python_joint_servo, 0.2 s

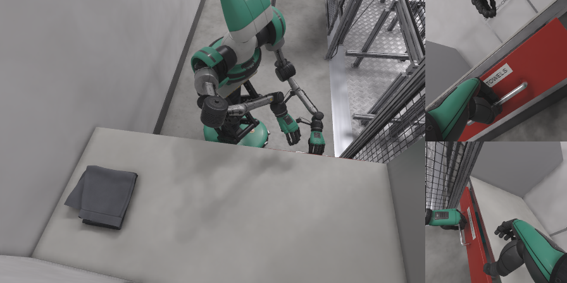R joints 117 40 -120 126 47 -73 105, 475 -88 916, 10 -1 -99, 99 -11 10, 70, tips 15 4 125, 21 89 125, 4 89 126, -13 89 121, -28 92 108. L joints 30 9 -23 60 100 -39 -92, 594 6 719, 36 -52 -77, -44 63 -64, 0, tips 16 -40 123, 19 -50 123, 4 -47 122, -12 -50 121, -28 -55 110. Torso joints 238. Base. Camera 709 -722 1950, -40 29 -87, 68 72 -8
right.servo_j([2.046, 0.690, -2.090, 2.206, 0.826, -1.272, 1.835])
right.gripper.move(0.070)
right.move_thumb(0.015, 0.004, 0.125)
right.move_index(0.021, 0.089, 0.125)
right.move_middle(0.004, 0.089, 0.126)
right.move_ring(-0.013, 0.089, 0.121)
right.move_little(-0.028, 0.092, 0.108)
left.servo_j([0.520, 0.163, -0.408, 1.052, 1.747, -0.676, -1.606])
left.gripper.move(0.000)
left.move_thumb(0.016, -0.040, 0.123)
left.move_index(0.019, -0.050, 0.123)
left.move_middle(0.004, -0.047, 0.122)
left.move_ring(-0.012, -0.050, 0.121)
left.move_little(-0.028, -0.055, 0.110)
torso.move(0.238)
base.move(0.000, 0.000, 0.000)

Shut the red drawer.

right.servo_j([2.046, 0.690, -2.090, 2.207, 0.825, -1.273, 1.836])
right.move_ring(-0.013, 0.090, 0.121)
right.move_little(-0.028, 0.091, 0.108)
left.servo_j([0.524, 0.163, -0.411, 1.058, 1.743, -0.667, -1.586])
left.move_thumb(0.020, -0.074, 0.104)
left.move_index(0.020, -0.035, 0.116)
left.move_middle(0.005, -0.043, 0.120)
left.move_ring(-0.012, -0.048, 0.120)
left.move_little(-0.027, -0.050, 0.109)
